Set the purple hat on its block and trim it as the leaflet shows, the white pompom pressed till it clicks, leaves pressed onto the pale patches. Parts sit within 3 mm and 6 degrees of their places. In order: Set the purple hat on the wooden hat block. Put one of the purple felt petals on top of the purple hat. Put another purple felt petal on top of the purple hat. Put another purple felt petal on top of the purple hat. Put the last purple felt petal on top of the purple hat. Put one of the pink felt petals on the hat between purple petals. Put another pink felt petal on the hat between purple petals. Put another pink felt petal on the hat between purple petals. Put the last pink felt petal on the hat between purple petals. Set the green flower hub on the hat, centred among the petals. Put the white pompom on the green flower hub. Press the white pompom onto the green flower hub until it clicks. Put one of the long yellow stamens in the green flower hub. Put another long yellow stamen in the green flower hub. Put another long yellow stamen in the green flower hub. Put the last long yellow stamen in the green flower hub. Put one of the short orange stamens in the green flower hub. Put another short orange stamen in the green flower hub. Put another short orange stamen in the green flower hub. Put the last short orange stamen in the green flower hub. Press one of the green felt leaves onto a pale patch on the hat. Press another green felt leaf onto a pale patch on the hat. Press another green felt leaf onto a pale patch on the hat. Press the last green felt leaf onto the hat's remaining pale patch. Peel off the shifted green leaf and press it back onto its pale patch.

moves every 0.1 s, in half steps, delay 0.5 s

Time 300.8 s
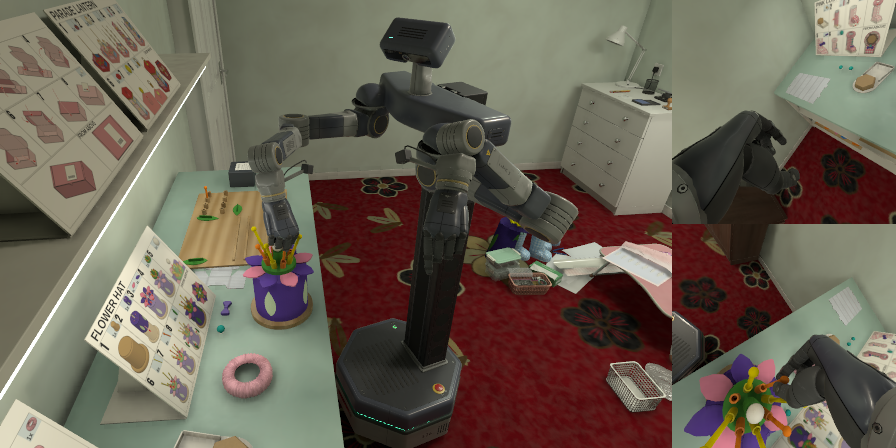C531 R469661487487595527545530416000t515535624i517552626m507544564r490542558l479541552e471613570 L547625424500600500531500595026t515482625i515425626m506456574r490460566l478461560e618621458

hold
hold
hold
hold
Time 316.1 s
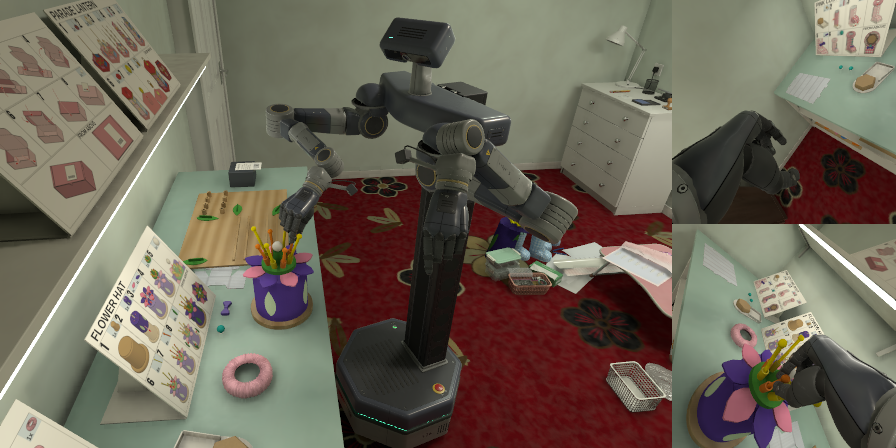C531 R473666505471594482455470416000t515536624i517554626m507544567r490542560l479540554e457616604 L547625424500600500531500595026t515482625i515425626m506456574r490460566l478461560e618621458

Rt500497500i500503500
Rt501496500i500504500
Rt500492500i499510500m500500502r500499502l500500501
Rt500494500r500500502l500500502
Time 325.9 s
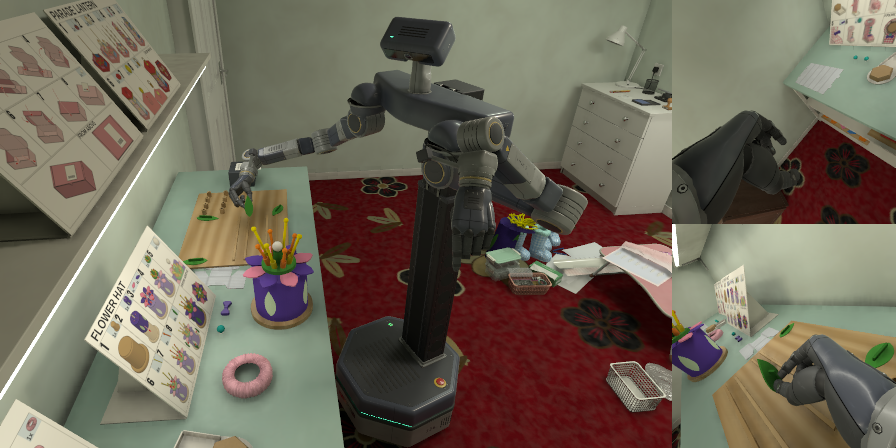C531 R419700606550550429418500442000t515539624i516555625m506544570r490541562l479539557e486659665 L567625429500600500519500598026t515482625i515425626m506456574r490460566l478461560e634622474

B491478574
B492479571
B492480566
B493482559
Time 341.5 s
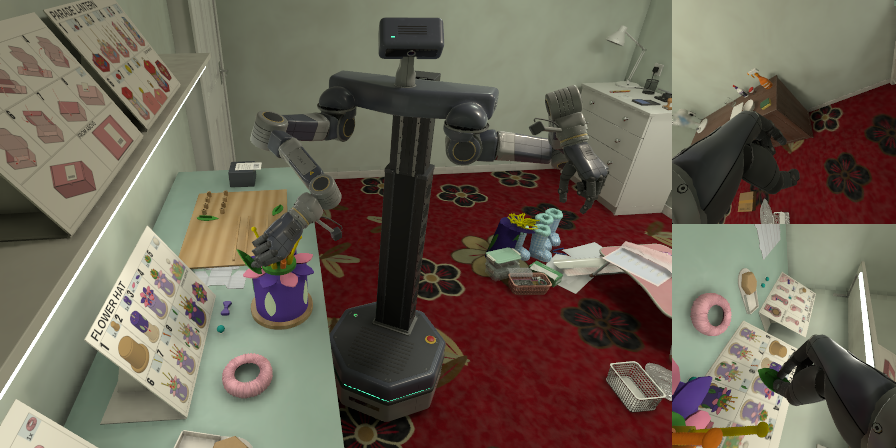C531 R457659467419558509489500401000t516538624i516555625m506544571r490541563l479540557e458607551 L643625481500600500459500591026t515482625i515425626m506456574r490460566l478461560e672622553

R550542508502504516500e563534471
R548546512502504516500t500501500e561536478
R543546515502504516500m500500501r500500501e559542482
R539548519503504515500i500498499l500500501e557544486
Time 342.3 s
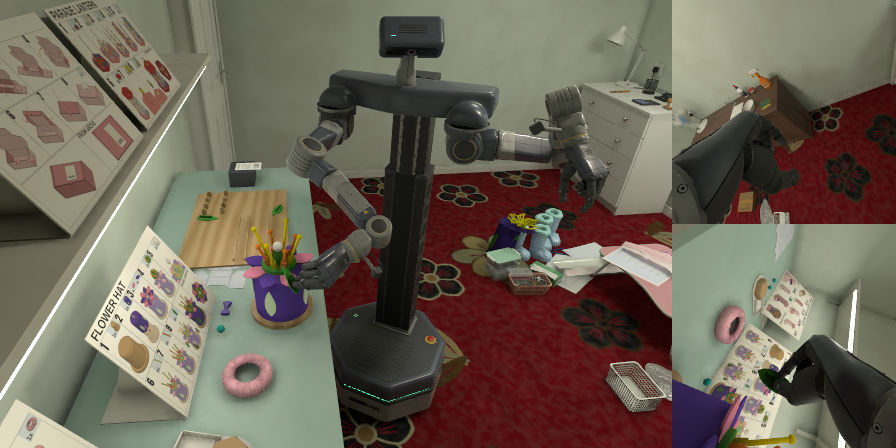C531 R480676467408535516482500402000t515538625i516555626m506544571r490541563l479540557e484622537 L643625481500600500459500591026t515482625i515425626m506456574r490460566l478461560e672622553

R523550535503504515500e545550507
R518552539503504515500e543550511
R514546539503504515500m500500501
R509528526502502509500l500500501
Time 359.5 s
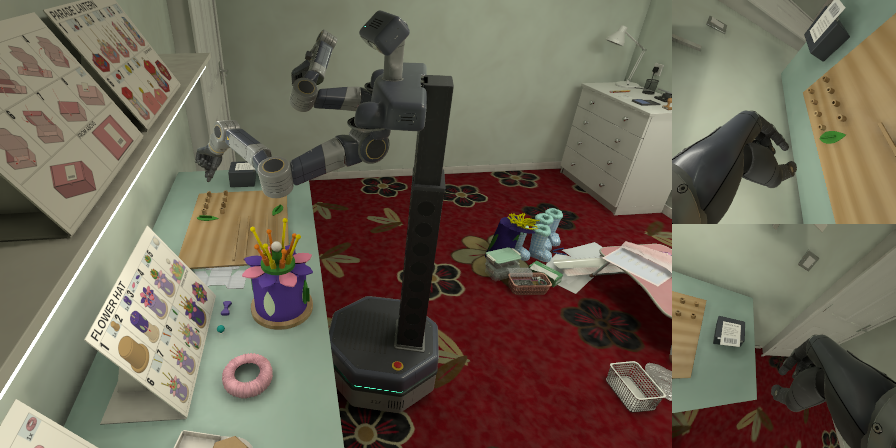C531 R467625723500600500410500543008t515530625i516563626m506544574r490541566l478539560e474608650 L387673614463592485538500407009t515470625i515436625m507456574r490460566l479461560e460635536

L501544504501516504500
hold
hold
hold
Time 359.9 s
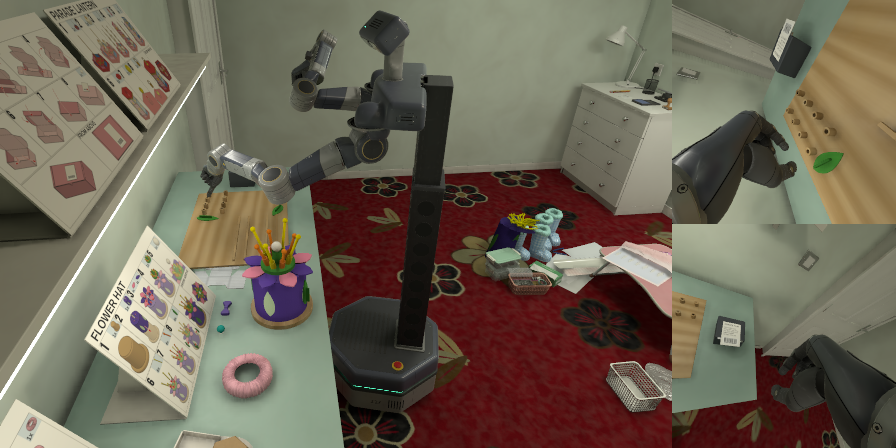C531 R467625723500600500410500543008t515530625i516563626m506544574r490541566l478539560e474608650 L382697629453588499503500400009t515470625i515436625m507456574r490460566l479461560e459648549

L502500499
hold
L502498486500498500500
L503498463500494500500
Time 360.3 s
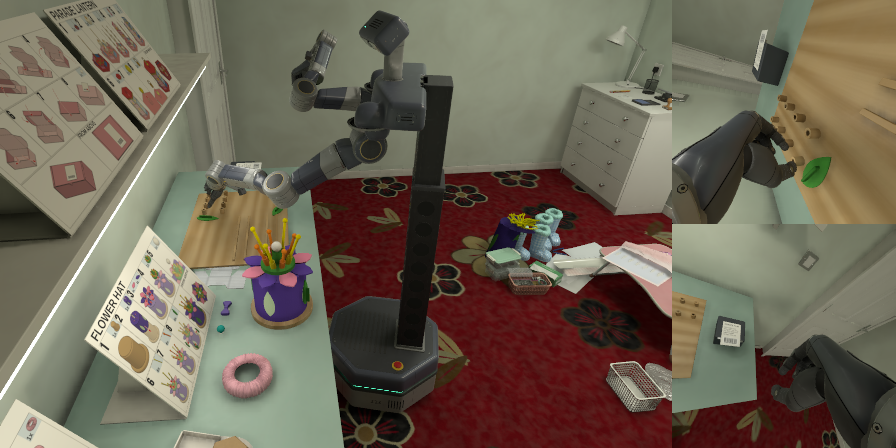C531 R467625723500600500410500543008t515530625i516563626m506544574r490541566l478539560e474608651 L381708631450587506489501401009t515470625i515436625m507456574r490460566l479461560e461654555

L502498459500492500500
L502498479
hold
hold
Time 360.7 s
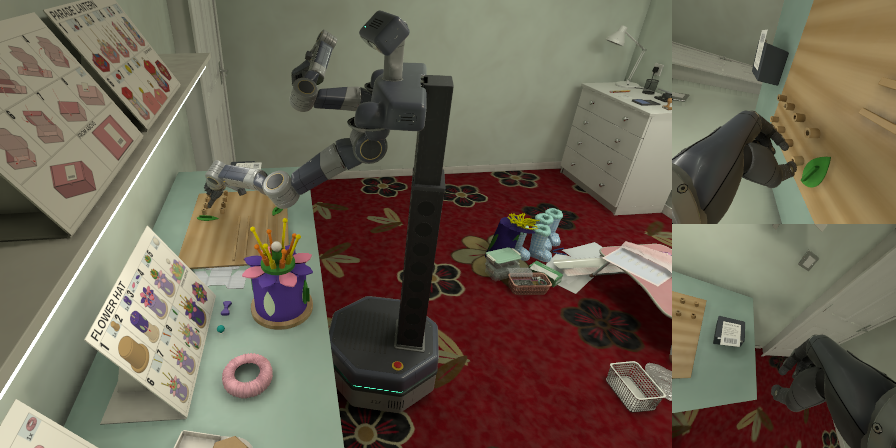C531 R466625723500600500410500543008t515530625i516563626m506544574r490541566l478539560e474608651 L381708630450587506490501401009t515470625i515436625m507456574r490460566l479461560e461655554

hold
hold
hold
L502496496
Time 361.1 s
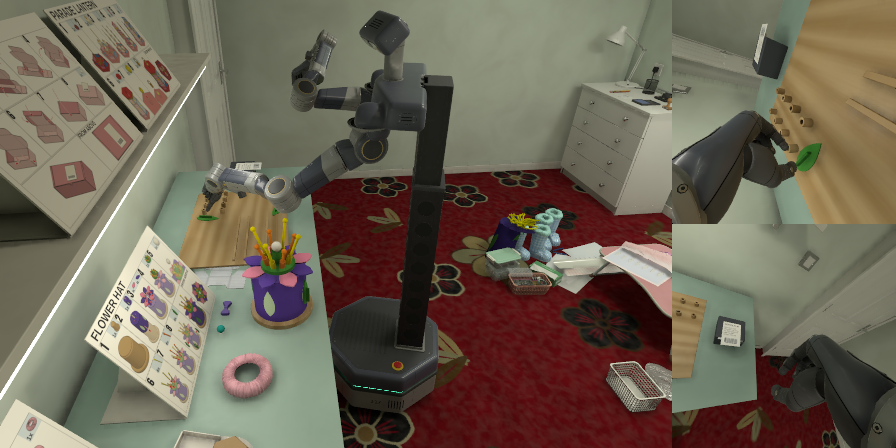C531 R467625723500600500410500543008t515530625i516563626m506544574r490541566l478539560e474608651 L381708625450587504493501400009t515470625i515436625m507456574r490460566l479461560e463656550

hold
hold
hold
L495514504
L486528505
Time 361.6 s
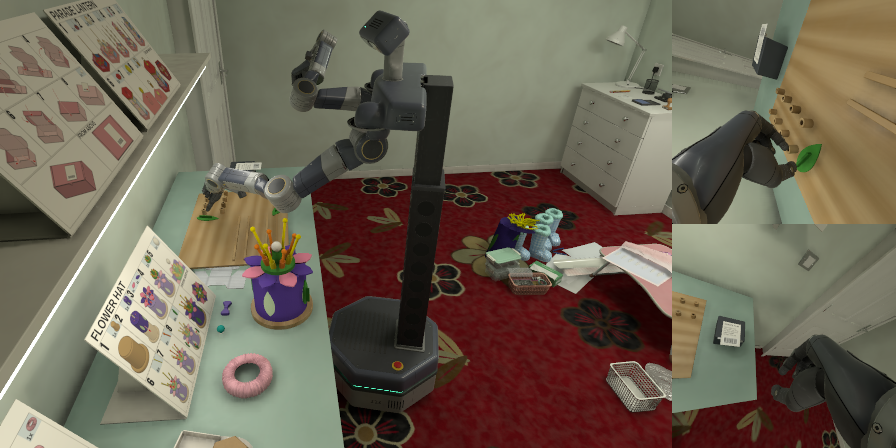C531 R467625723500600500410500543008t515530625i516563626m506544574r490541566l478539560e474608651 L381708625450587504493501400009t515470625i515436625m507456574r490460566l479461560e463656550

L485532503
L487526502
L488524501
L490522500t500495500i500503500
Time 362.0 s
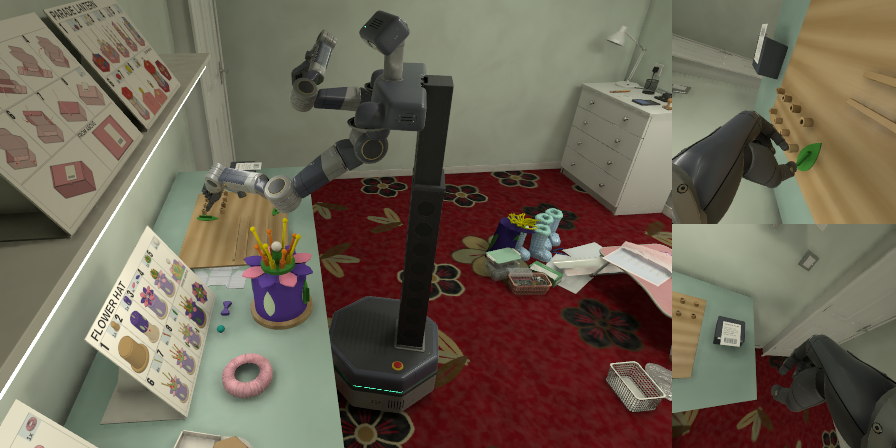C531 R467625723500600500410500543008t515530625i516563626m506544574r490541566l478539560e474608651 L381708625450587504493501400009t515470625i515436625m507456574r490460566l479461560e463656550

L496512501i500504500
Lt500495500i500504500
Lt500495500i501505500
Li501505500
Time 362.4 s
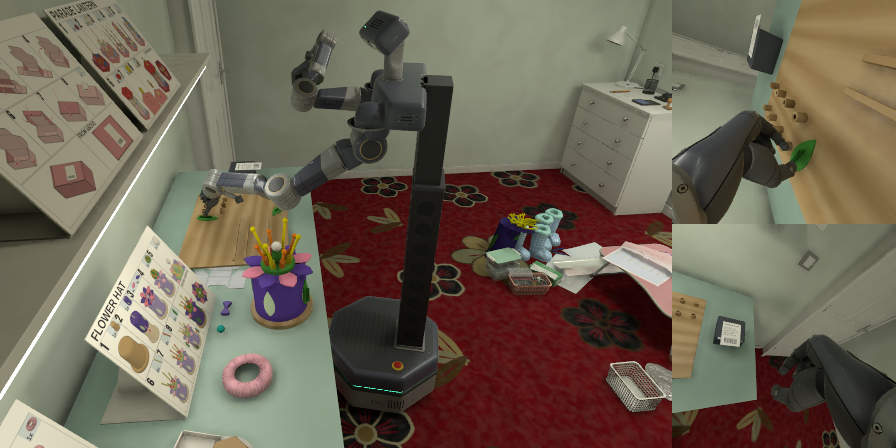C531 R466625723500600500410500543008t515530625i516563626m506544574r490541566l478539560e474608650 L377714625451587504493501400009t515470625i515436625m507456574r490460566l479461560e462657557

Lt500497499i500503499m500500499r500500499l500500499
Lt500499500i500502500m499500500r499500500l499500500
Ll500500501
Lt500498499i500502499l501500500
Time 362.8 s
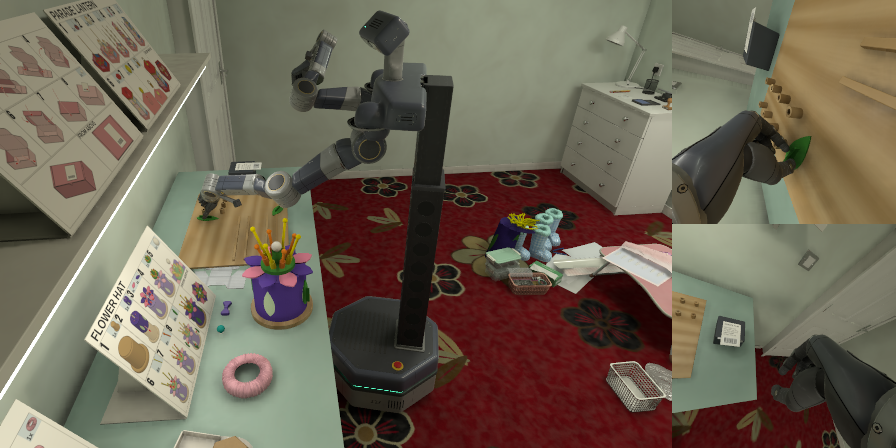C531 R467625723500600500410500543008t515530625i516563626m506544574r490541566l478539560e474608650 L375718626450587504493501400003t515466625i516440625m507456574r490460566l479461560e462657560

Lt500496499i500503499m500500498r500499498l501500498
Lm500500497
L502502499r500499498
L502504499m500500498r500500498l500500499
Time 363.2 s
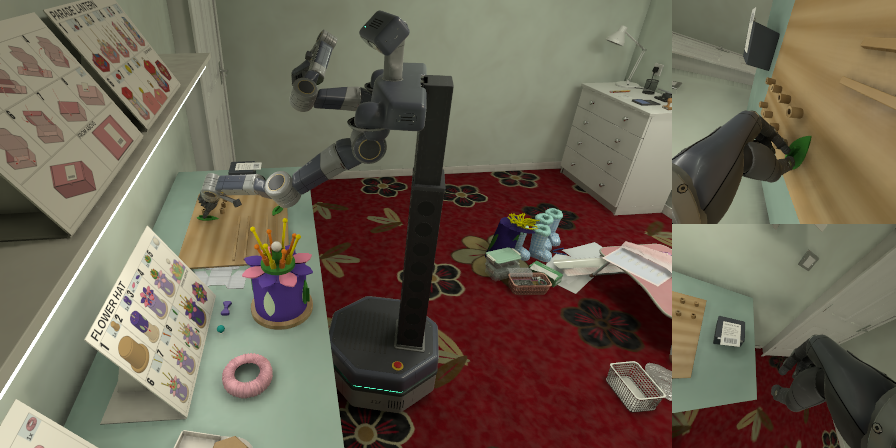C531 R467625723500600500410500543008t515530625i516563626m506544574r490541566l478539560e474608651 L375718626450587504493501400000t515462624i516444625m506456574r490460565l479461559e462657560

L504506499
L504506499
L504498499
L504490499e495490496
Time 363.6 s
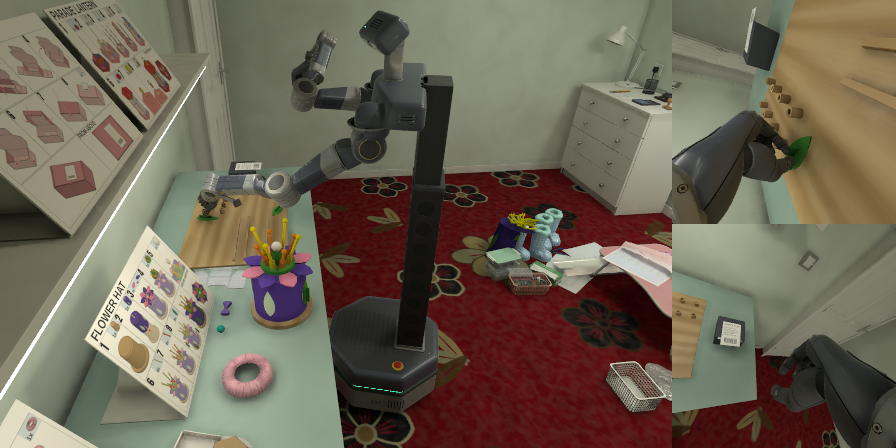C531 R467625723500600500410500543008t515530625i516563626m506544574r490541566l478539560e474608651 L375718626450587504493501400000t515462624i516444625m506456572r490459564l479461558e462657561

L502482499
L504474499499498498500
L517456500499488486500
L527432500501476472500
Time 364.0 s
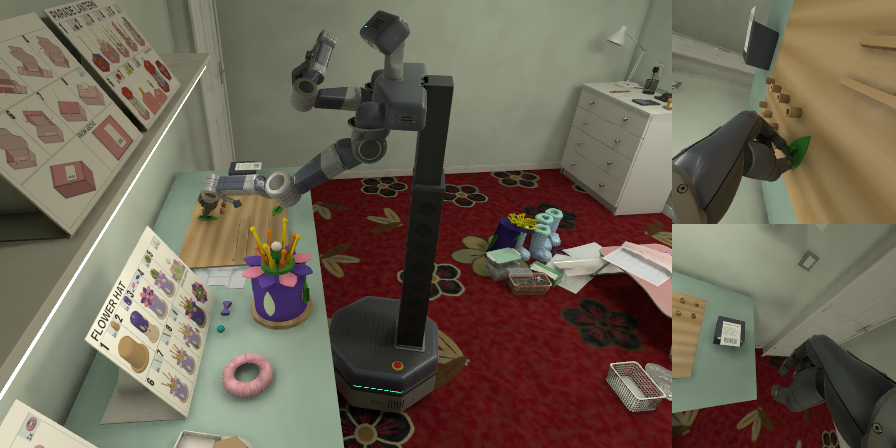C531 R467625723500600500410500543008t515530625i516563626m506544574r490541566l478539560e474608650 L375718626450587504493501400000t515461624i516444625m506456571r490460563l479461557e462657561

L538410494504464458500
L547394486507456448500e479436468
L548386477511454445500
L549386472516452444500
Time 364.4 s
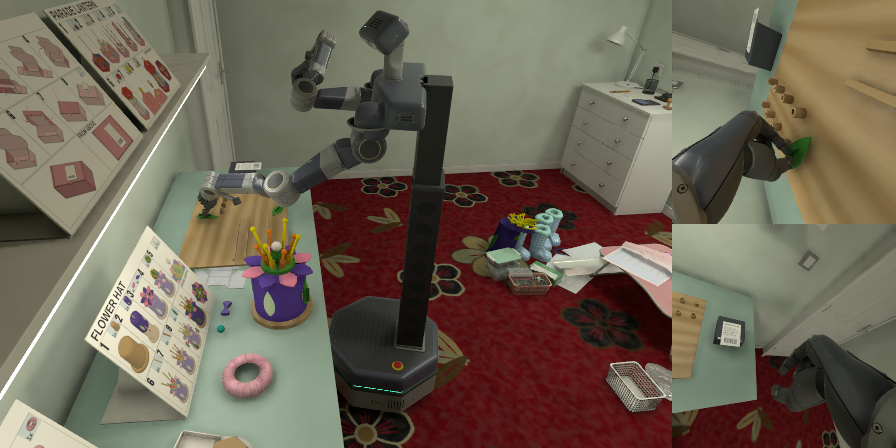C531 R466625723500600500410500543008t515530625i516563626m506544574r490541566l478539560e474608650 L376714626452588503495501400000t515461624i516444625m506456571r490460563l479461557e460654557

L548388464521452445500
L548390457527452448500e512470442
L549394452532454452500e522482432
L548396447536454454500e532498429
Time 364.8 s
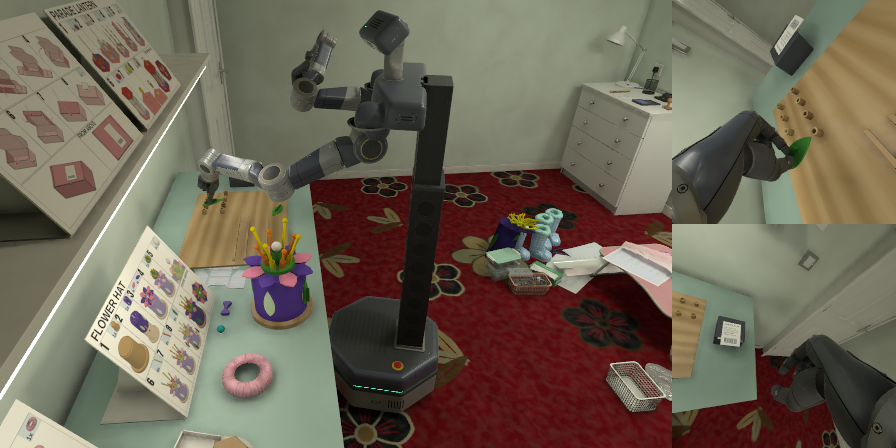C531 R467625723500600500410500543008t515530625i516563626m506544574r490541566l478539560e474608650 L384697624479598497520502402000t515461624i516444625m506456571r490460563l479461557e458645551

L548398440541454458500e543510424
L546400434543454461500e556520421
L543406424548452464500e568530423
L538418417549454469500
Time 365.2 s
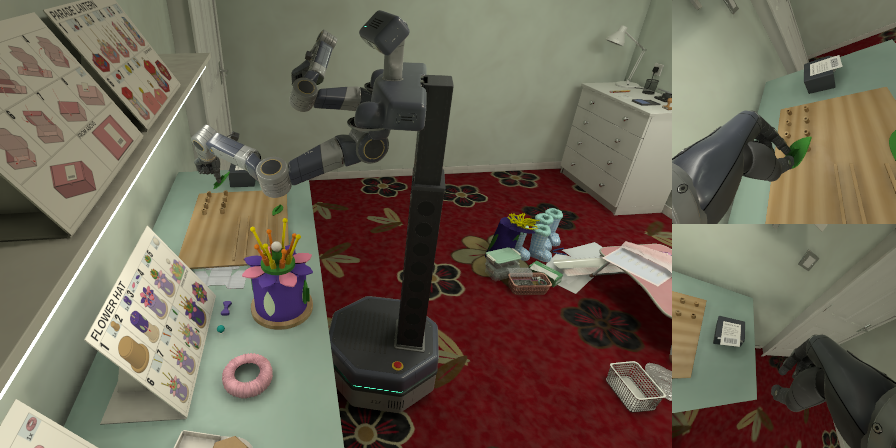C531 R466625723500600500410500543008t515530625i516563626m506544574r490541566l478539560e474608651 L397670616521596516558501419000t515461624i516444625m506456571r490460563l479461557e460636535

L519452421543462478500
L500484433534472485500
L494498462520484493500
hold
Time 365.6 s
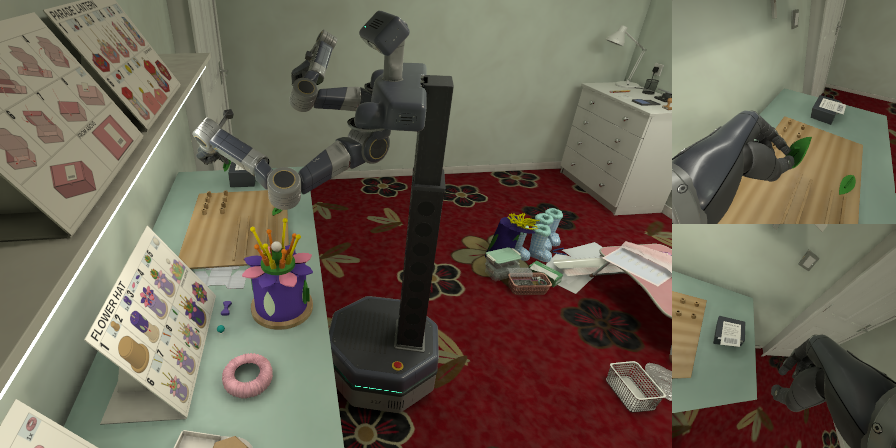C531 R467625723500600500410500543008t515530625i516563626m506544574r490541566l478539560e474608651 L408647603535576555584501445000t515461624i516444625m506456571r490460563l479461557e473640517

hold
hold
hold
L504498499t501498499l500499499
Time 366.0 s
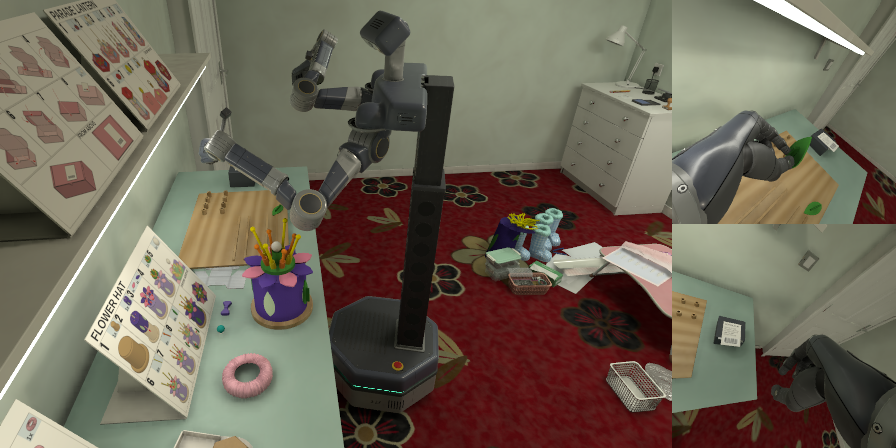C531 R467625722500600500410500543008t515530625i516563626m506544574r490541566l478539560e474608651 L410638588526551582595500470000t515461624i516444625m506456571r490460563l479461557e486650510

B499502500
B494508500
B488517499
L506498495502500499500 B482526499
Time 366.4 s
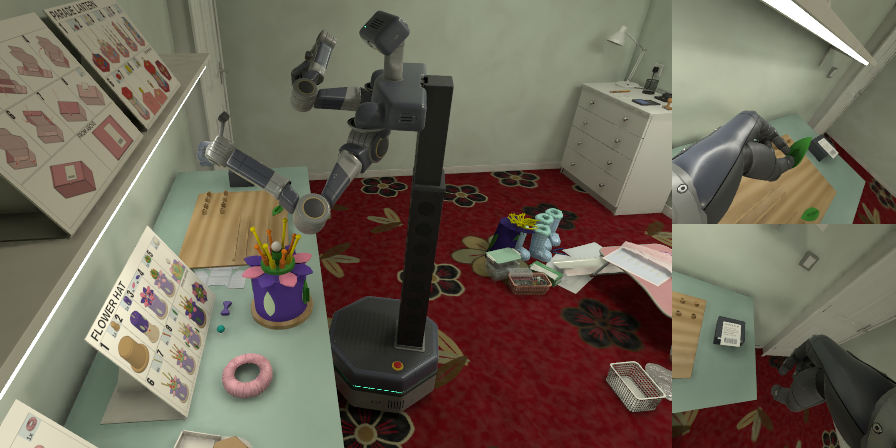C531 R466625723500600500410500543008t515530625i516563626m506544574r490541566l478539560e474608651 L410638588525550583596500471000t515461624i516444625m506456571r490460563l479461557e486650510

B477534499
L505498489 B472540498
B469546498
B466550498
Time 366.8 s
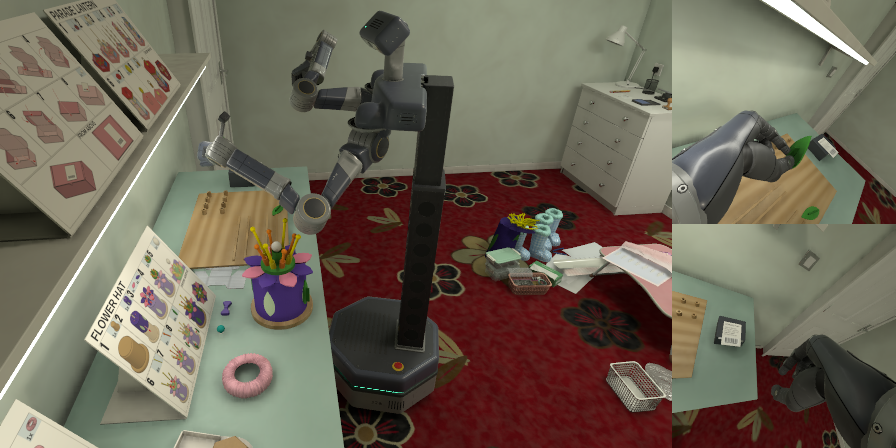C531 R467626722500600500410501543008t515530625i516563626m506544574r490541566l478539560e475608649 L410638587525551582596500470000t515461624i516445625m506456571r490460562l478460556e487650509

B464552498
B463553498
B464553498
B465550498
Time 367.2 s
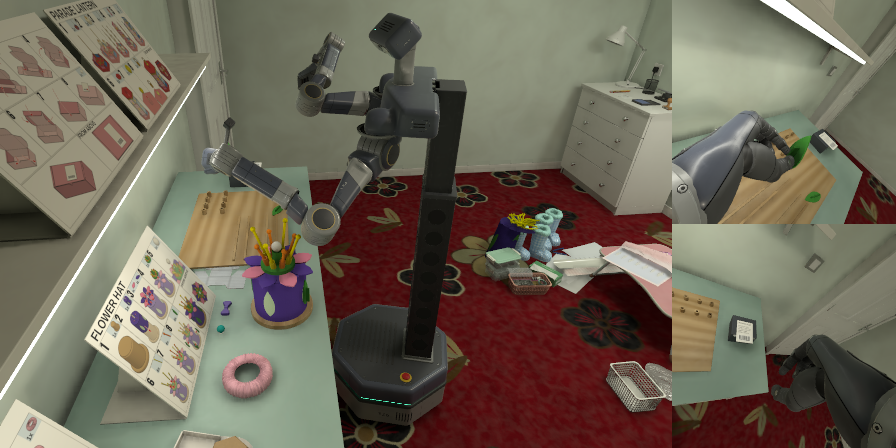C531 R475625706500600500410500543008t515530625i516563626m506544574r490541566l478539560e483608633 L418638571526550583595500470000t515461624i516445625m506456571r490460562l478460556e494650493

B467547499
B471542499
B475536498
B480529499
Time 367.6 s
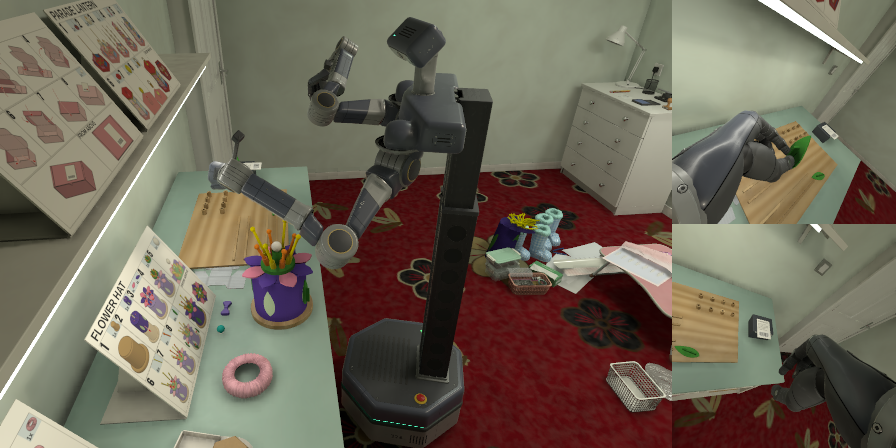C531 R487625680500600500410500544008t515530625i516563626m506544574r490541566l478539560e494608608 L429638546527550583595500469000t515461624i516445625m506456571r490460562l478460556e504650468

B486521499
B492512500
hold
hold
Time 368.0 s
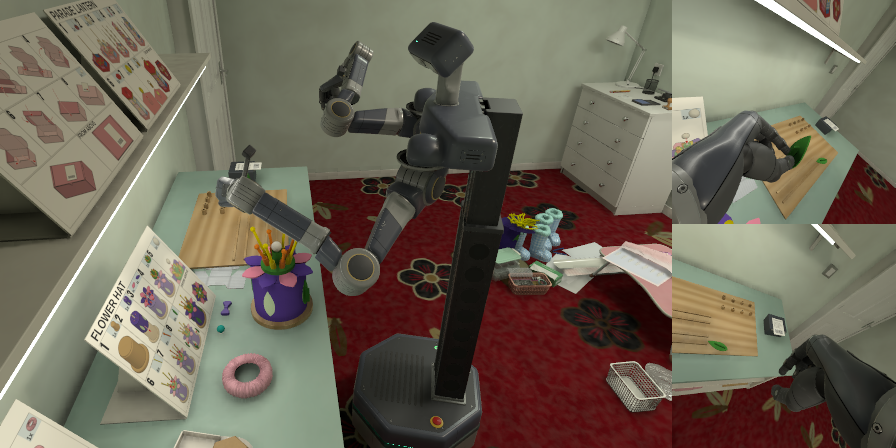C531 R499625654500600500410500544008t515530625i516563626m506544574r490541566l478539560e506608581 L440637520527550583595500469000t515461624i516445625m506456571r490460562l478460556e515650441

hold
hold
hold
hold
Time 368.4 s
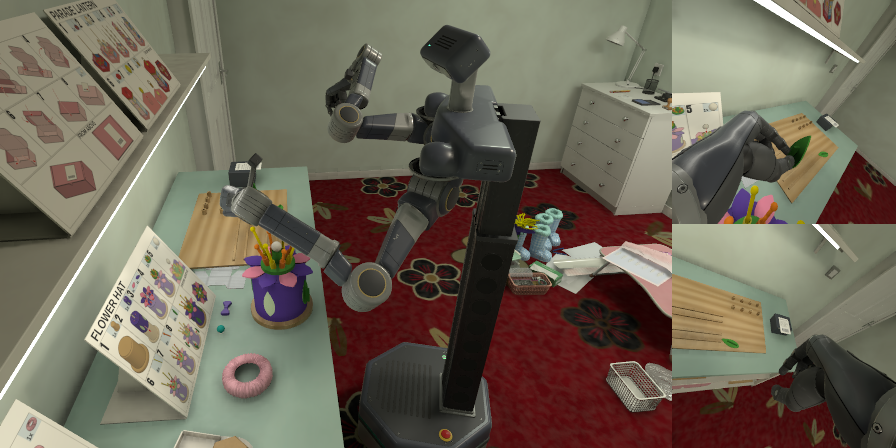C531 R503625645500600500410500545008t515530625i516563626m506544574r490541566l478539560e509608574 L444638512527550582595500469000t515461624i516445625m506456571r490460562l478460556e518650434

hold
hold
hold
hold
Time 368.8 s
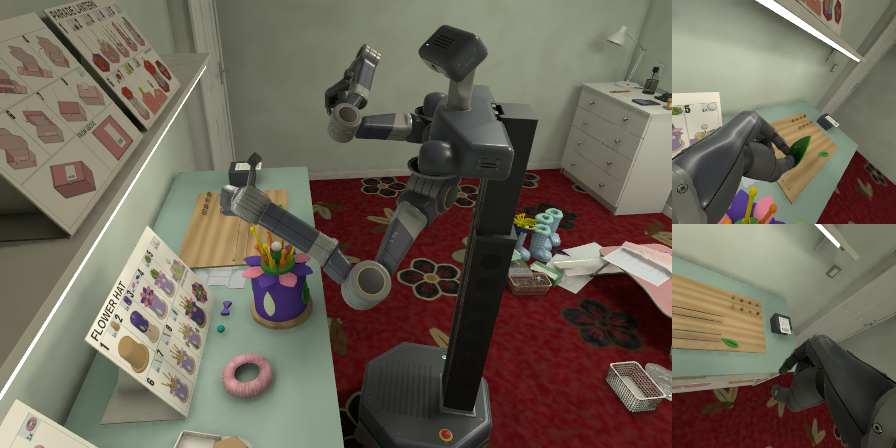C531 R502626647500600500411501545008t515530625i516563626m506544574r490541566l478539560e509608574 L444638513527550582595500469000t515461624i516445625m506456571r490460562l478460556e518650434

L479490488
L454488472
L449518448
L455558429
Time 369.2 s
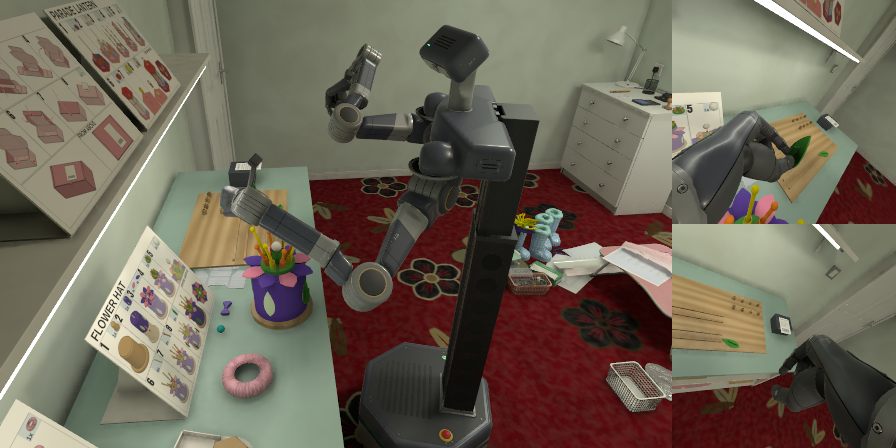C531 R503625646500600500410500545008t515530625i516563626m506544574r490541566l478539560e509608574 L444638512527550582595500469000t515461624i516445625m506456571r490460562l478460556e518650434

L468580422e505518506
L480590425e508520504
L492596429e509524506
L499600434e509524508
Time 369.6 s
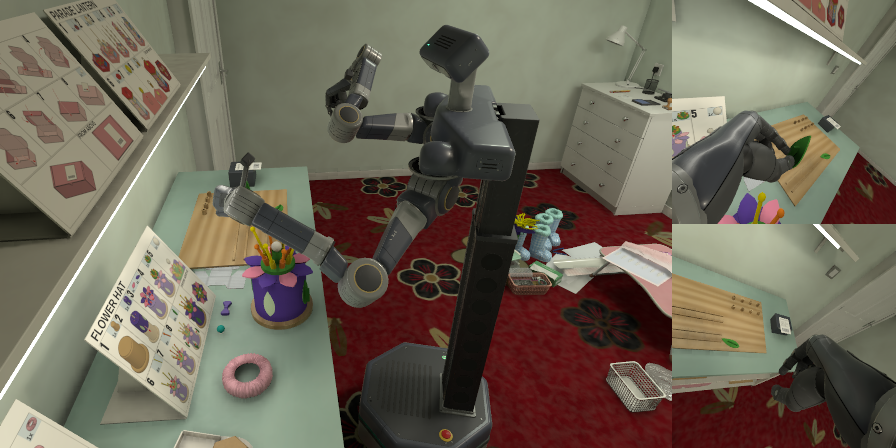C531 R503625646500600500410500545008t515530625i516563626m506544574r490541566l478539560e509608574 L437637508527550582595500469000t515461624i516445625m506456571r490460562l478460556e514648436

L504602438e507522510
L509604441
L517604445
L526604454
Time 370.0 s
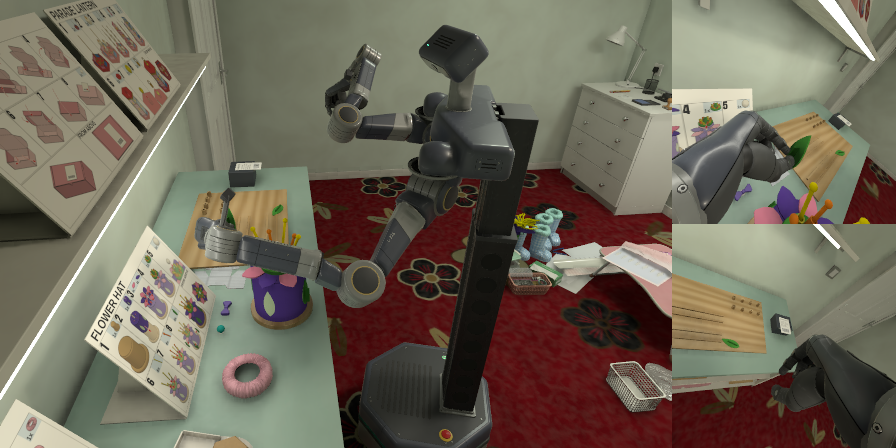C531 R503625646500600500410500545008t515530625i516563626m506544574r490541566l478539560e509608574 L430653493527549582595500469000t515461624i516445625m506456571r490460562l478460556e516651437

L541606468498498501500
L553600481e532536504
L557574500e544538500
L553546515
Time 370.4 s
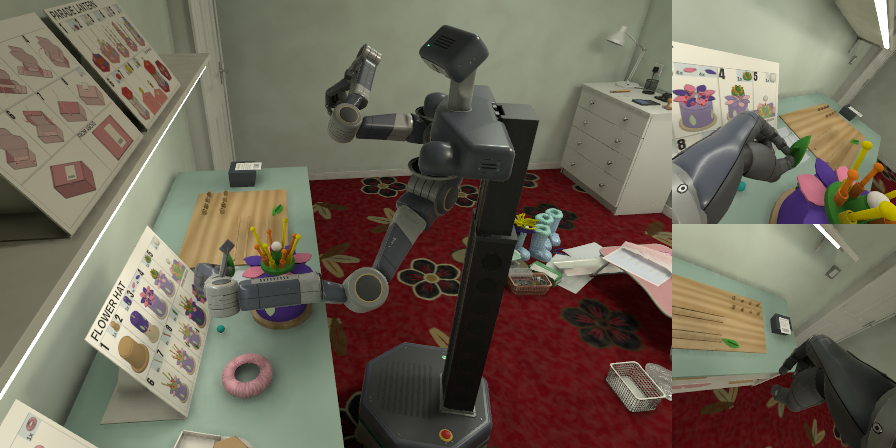C531 R503625646500600500410500545008t515530625i516563626m506544574r490541566l478539560e509608574 L431679476527549583595500469000t515461624i516445625m506456571r490460562l478460556e518658440

L533520515
hold
hold
L501498502
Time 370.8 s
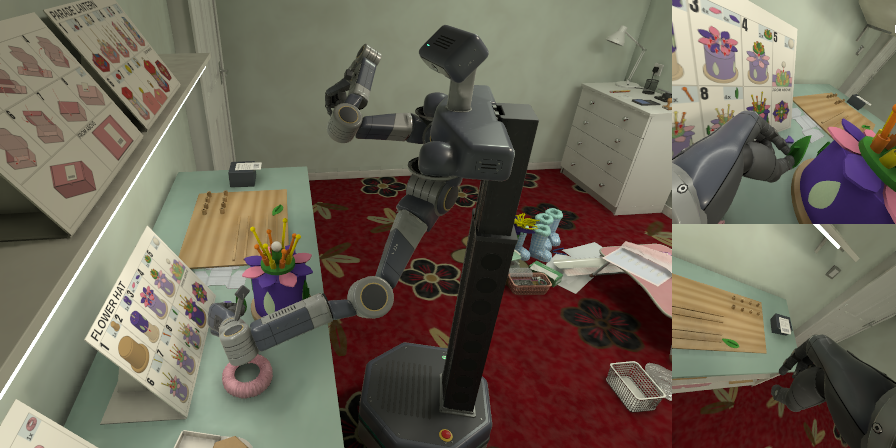C531 R503625646500600500410500545008t515530625i516563626m506544574r490541566l478539560e509608574 L440702470526550583595500470000t515461624i516445625m506456571r490460562l478460556e525667441

L503498500497500500500
L514496495491500494500
L523494488485498489500
L525494484482496486500
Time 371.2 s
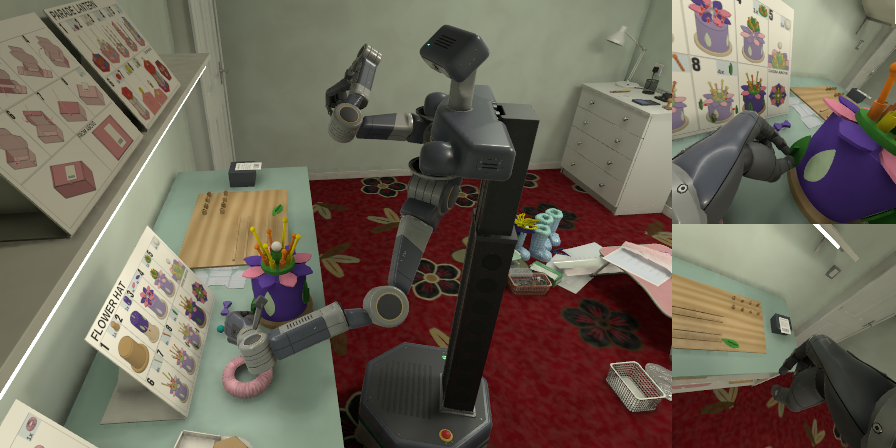C531 R503625646500600500410500545008t515530625i516563626m506544574r490541566l478539560e509608574 L446706472526550583595500470000t515461624i516445625m506456571r490460562l478460556e530670441

L524494485482496486500
L514496492488498491500
L506498498
hold
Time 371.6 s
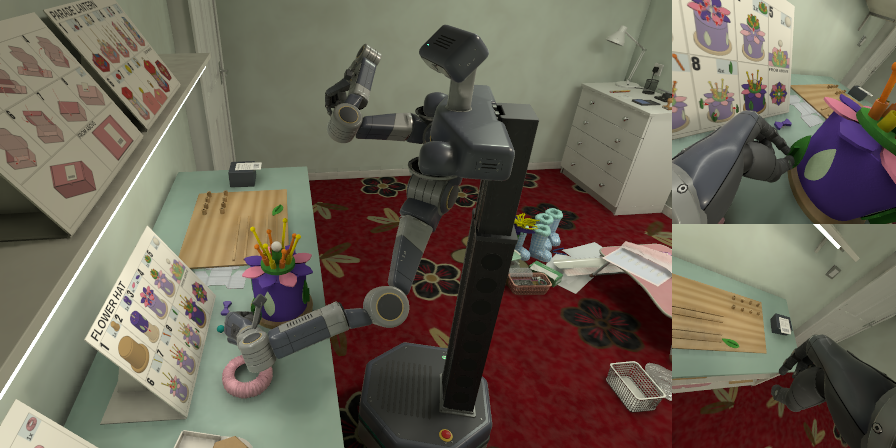C531 R503625646500600500410500545008t515530625i516563626m506544574r490541566l478539560e509608574 L447706471528553580595496470000t515461624i516445625m506456571r490460562l478460556e533670439

hold
L509498518511500512500
L516498535520500520500
L516498533516500515500
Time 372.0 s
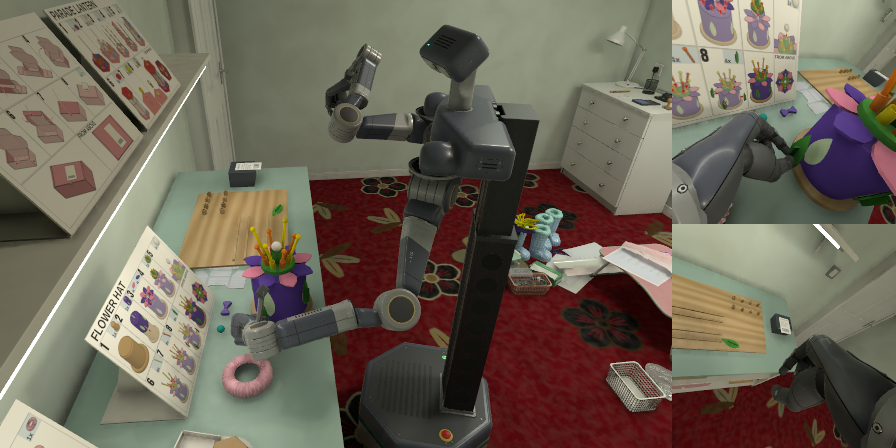C531 R503625646500600500410500545008t515530625i516563626m506544574r490541566l478539560e509608574 L451706468530558575595485473000t515461624i516445625m506456571r490460562l478460556e536669437

L511496525509500508500
L507498520504500505500
L507500517e508504501
L509500516
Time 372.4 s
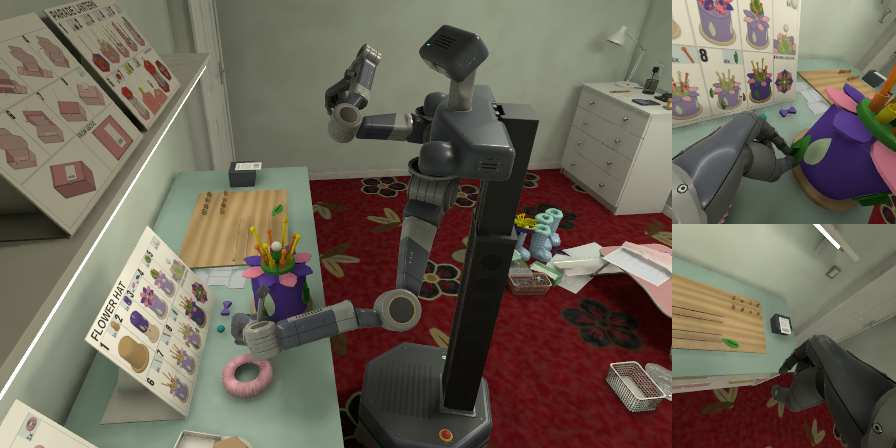C531 R503625646500600500410500545008t515530625i516563626m506544574r490541566l478539560e509608574 L452706471527556578596492472000t515461624i516445625m506456571r490460562l478460556e539673440

L508498514
L504498509
hold
hold
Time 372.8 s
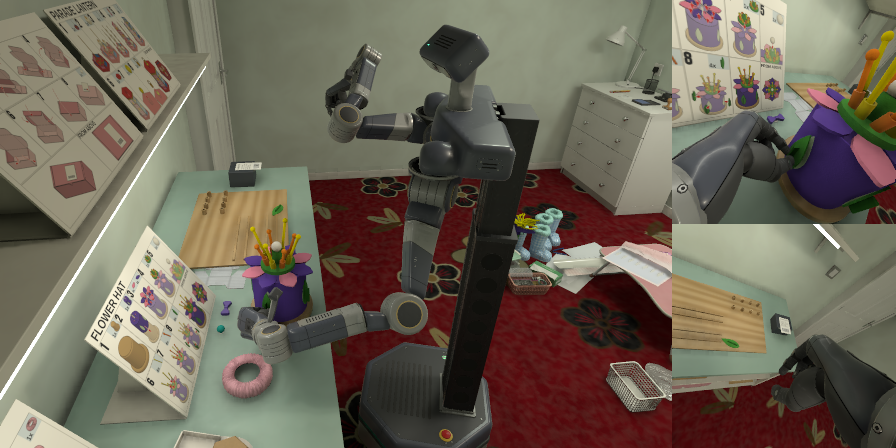C531 R503625646500600500410500545008t515530625i516563626m506544574r490541566l478539560e509608574 L454706476524553582596499472000t515461624i516445625m506456571r490460562l478460556e542676442

hold
L502498503
L502496499
Lt500499500i500501500
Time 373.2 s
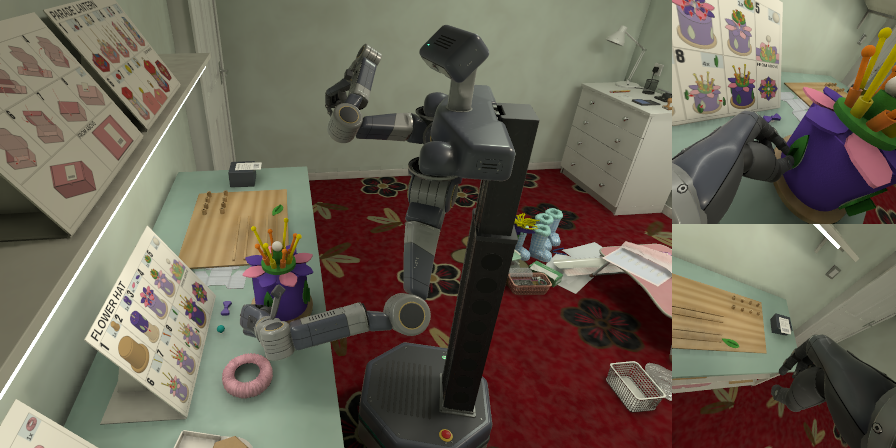C531 R503625646500600500410500545008t515530625i516563626m506544574r490541566l478539560e509608574 L454706478524553582596499472000t515461624i516445625m506456571r490460562l478460556e543677442

Lt500501500i500499500
Lt500502500i500498500
Lt500504500i499496500
Lt500505500i499495500
Lt500505500i499495500m500500502r500500502l500500501
Ll501501502
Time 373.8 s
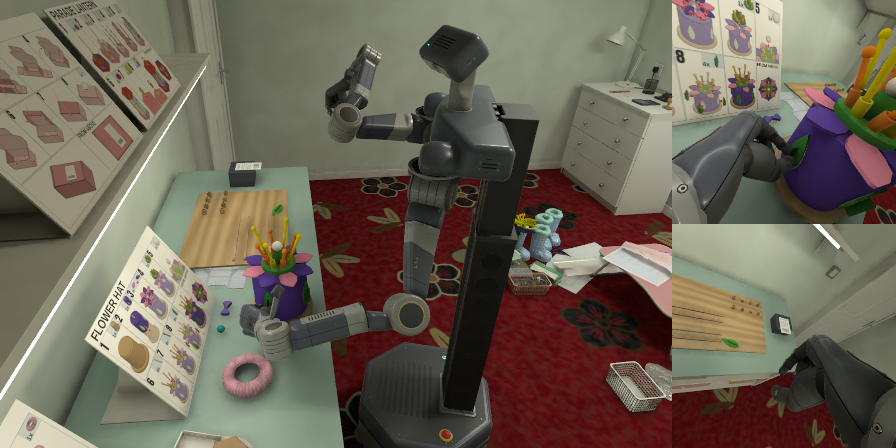C531 R503625646500600500410500545008t515530625i516563626m506544574r490541566l478539560e509608574 L454706478524553582596499472000t515462624i516444625m506456571r490460562l478460556e543677442

Lt500502500m500500502r500500502l501501503
Li500498500r500500502
Lm500501501
L502498499
L500498497
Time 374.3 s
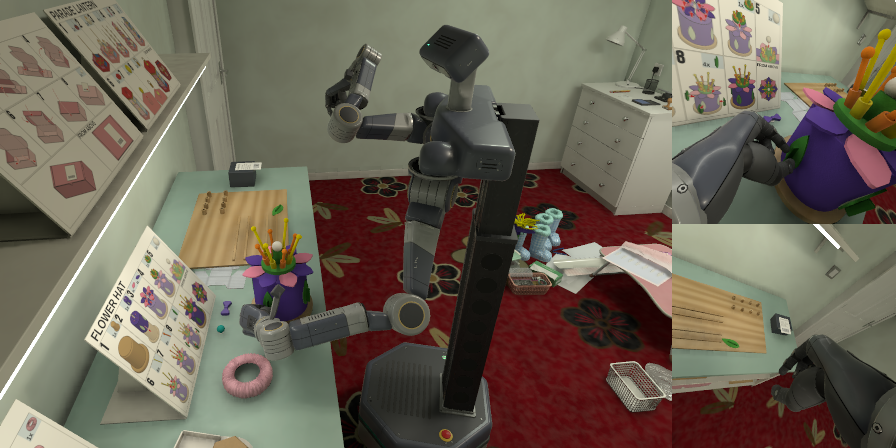C531 R503625646500600500410500545008t515530625i516563626m506544574r490541566l478539560e509608574 L454706478524553582596499472005t515467624i516440625m506456572r490460563l478460557e543677442

hold
hold
hold
hold
hold
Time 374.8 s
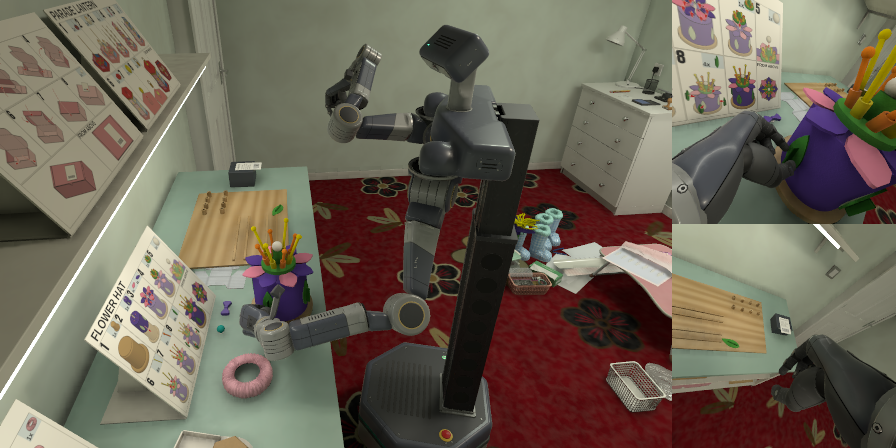C531 R503625646500600500410500545008t515530625i516563626m506544574r490541566l478539560e509608574 L454706477524553582596499472006t515468624i516438625m506456574r490460566l479461559e542676442

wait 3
R502496503
R504492505503502500500
R503488508507502500500
R503484510510502500500e496514505
R502478513511504502500e495516511 L501500502
R502474513513504501500e495516511
R501468514517504500500e496518508
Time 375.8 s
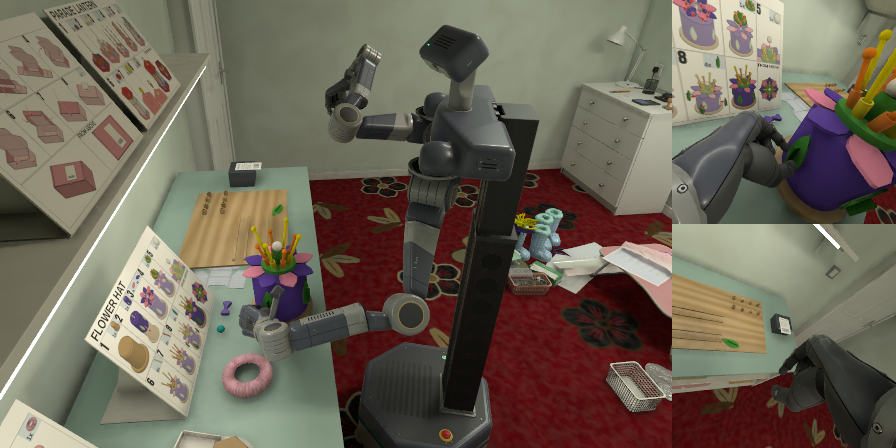C531 R503625646500600500411500545008t515530625i516563626m506544574r490541566l478539560e509608574 L454706477524553582596499472007t515468624i516438625m506457574r490460566l479461559e542676442

R501462514520504500500e497516512
R501458514520506500500e495522516
R499456513522506499500e494524519
R497452510526504498500e495528516
